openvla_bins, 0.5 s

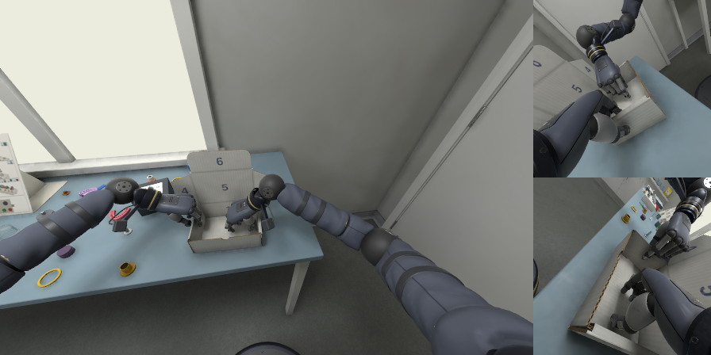R -89 180 615, 0 71 71, -100 5 -6, 28, tips 13 16 124, 14 75 125, 6 44 73, -10 40 65, -21 39 58. L -237 155 589, 22 71 67, -96 27 4, 1, tips 14 -38 125, 17 -60 126, 6 -47 62, -11 -43 56, -22 -42 51. Base. Camera 551, 0 -77 -64

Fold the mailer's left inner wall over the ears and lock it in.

128 128 128 128 128 128 79 128 128 128 128 128 128 128 128 128 128 128 128 128 128 128 128 129 129 125 116 141 1 128 128 128 127 127 128 128 128 127 128 128 128 128 128 128 128 128 128
